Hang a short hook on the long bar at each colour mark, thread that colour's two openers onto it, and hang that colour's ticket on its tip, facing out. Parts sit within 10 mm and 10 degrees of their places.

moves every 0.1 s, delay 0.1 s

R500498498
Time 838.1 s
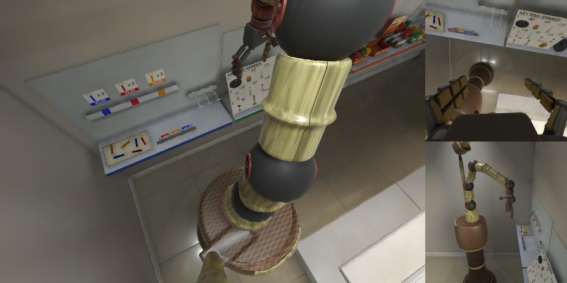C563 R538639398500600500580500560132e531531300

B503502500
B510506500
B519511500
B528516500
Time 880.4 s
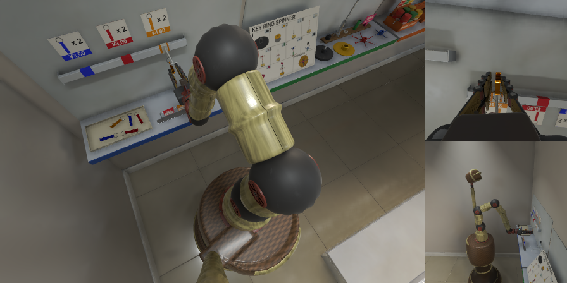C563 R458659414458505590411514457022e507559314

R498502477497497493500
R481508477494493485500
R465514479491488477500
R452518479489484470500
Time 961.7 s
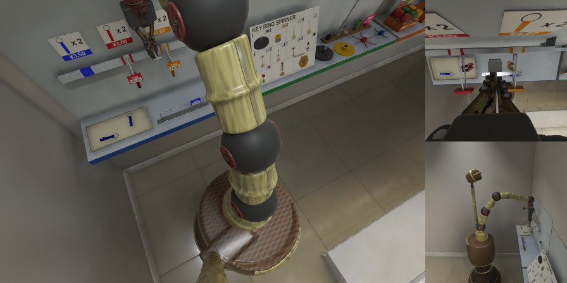C563 R437626404501600504590497544003e496541316

R439502476501500502500
R439503475501500502500
R439504475501500503500
R440505476501500503500
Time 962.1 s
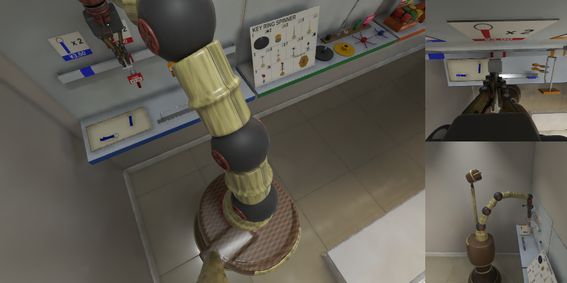C563 R408628392500600506590498544003e484546315

R442505478
R449505481501501502500
R458505484
R472502489
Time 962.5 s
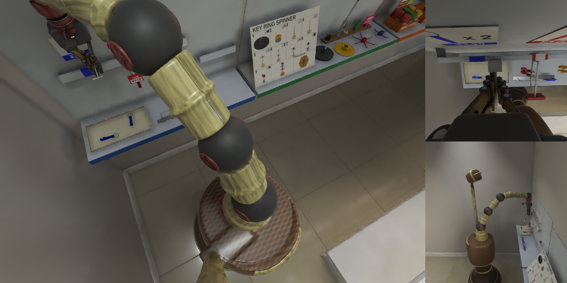C563 R389631385498600507590499543003e472552315

R484500493
R494499497
R500499499500501501500
hold
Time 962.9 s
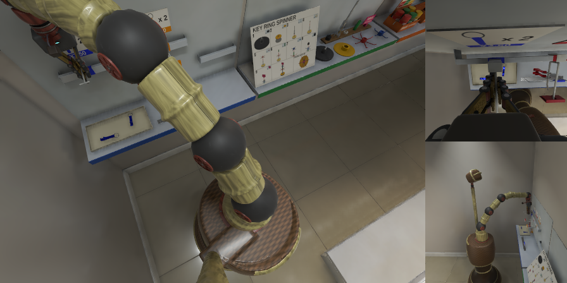C563 R382632383497600507590499543003e470554315

hold
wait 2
R503498500
R503498501
R503498501
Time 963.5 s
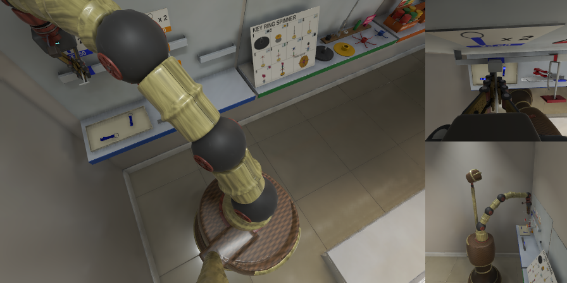C563 R382632383497600507590500543003e470554315

hold
hold
hold
R502500500
R502503500500499500500
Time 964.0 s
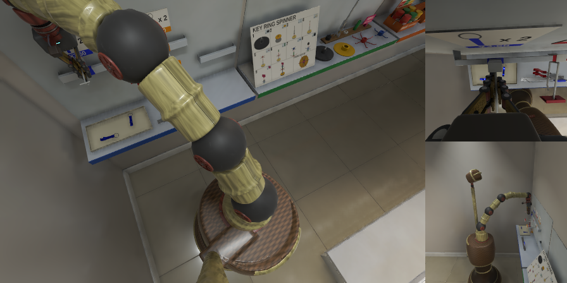C563 R382632383497600507590500543003e470554315

R502504501
R502504501
R502504501
R502504500
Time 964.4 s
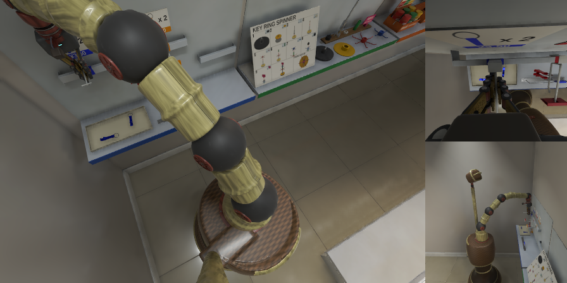C563 R383634384497600507590500543003e469555316

R501503500
R501503501499500500500
R501502501497500499500
R501502501495500498500
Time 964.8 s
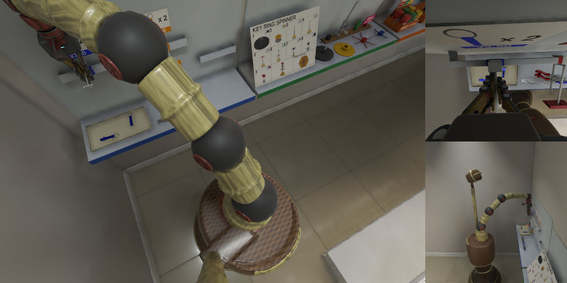C563 R382636384498600505590500543003e468556317

R501503501495500498500
R502504500496500498500
R502503499
R502502499
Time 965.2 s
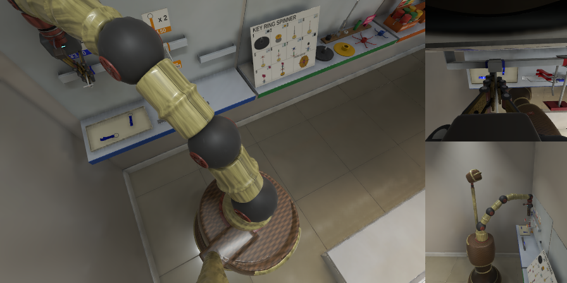C563 R382639384501600499590500543003e466560320

R502503499
R502504500
R502506500
R502505500
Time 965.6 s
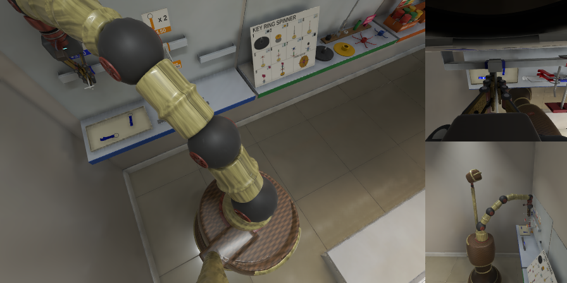C563 R382641384501600500590500543003e466560320

R502504500
R502504499
R502504499
R502504500
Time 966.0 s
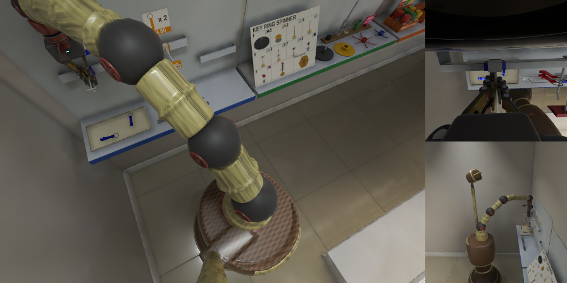C563 R382643384501600500590500543003e466561320

hold
R502501499
hold
hold
R502498500500500500500
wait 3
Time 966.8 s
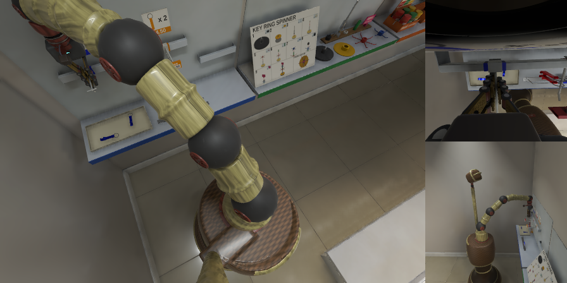C563 R382644385500600500590500543003e466560320

R502498500500500500522
hold
hold
hold
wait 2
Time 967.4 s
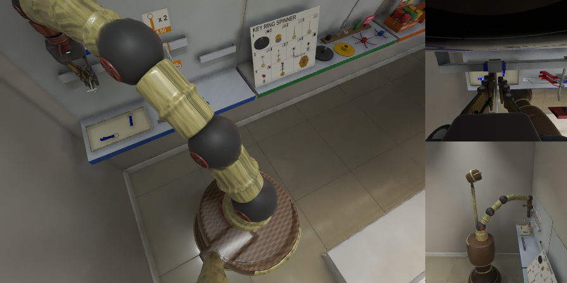C563 R382644385500600500590500543017e466560320

hold
hold
R501496499
R501489499499500500500
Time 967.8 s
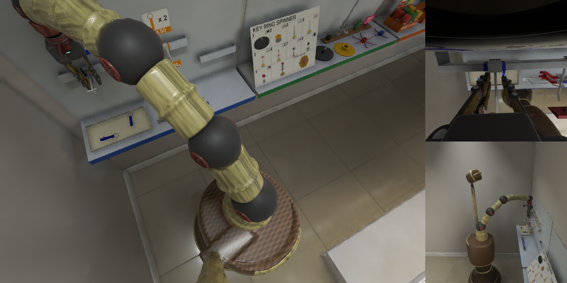C563 R382643384500600500590500543028e466560320

R502479499
R504467500499500502500
R511465502499501502494
R522474506499503502500
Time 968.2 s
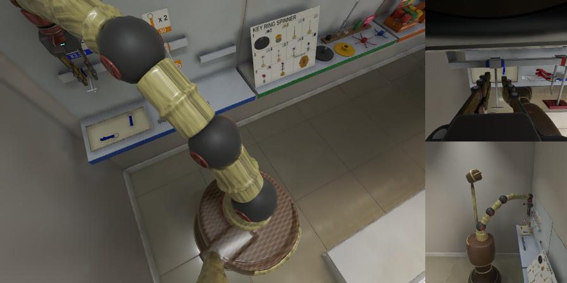C563 R384633385499600499590502543028e468558320

R531496508499506501500
R536524506499508499500
R534545502499510498500
R525560495500510497500
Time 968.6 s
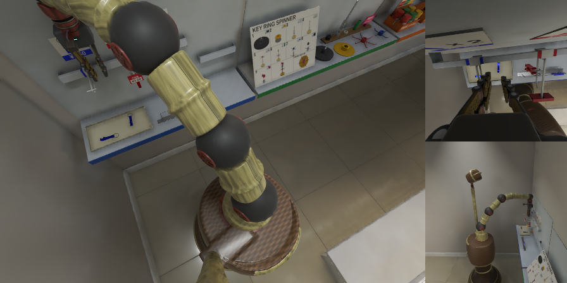C563 R397643387499600497595502531022e475553319

R517564493500510498500
R514566492499509498500
R512565495498508499500
R505565493498504502500
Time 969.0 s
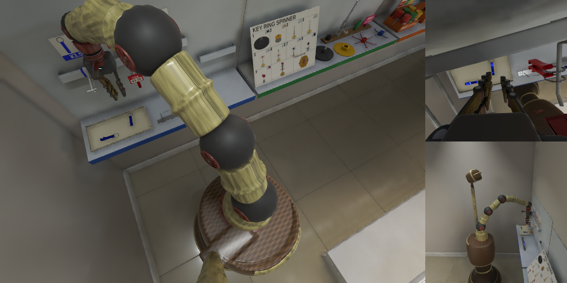C563 R402667385501600496598500521022e474557322

R499560489500499505500
R496549484503494508500
R497534483505491508500
R500519486505492507500
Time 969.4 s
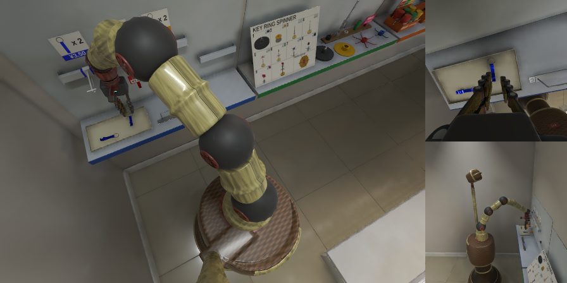C563 R401689379493600498596507526022e472561322

R501508492503495505500
R501502497
hold
hold
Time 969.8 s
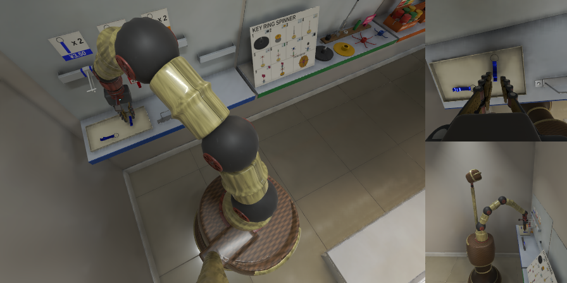C563 R400692377489599500595510531022e472560321

hold
hold
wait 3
R499503500501500501500
R497508501
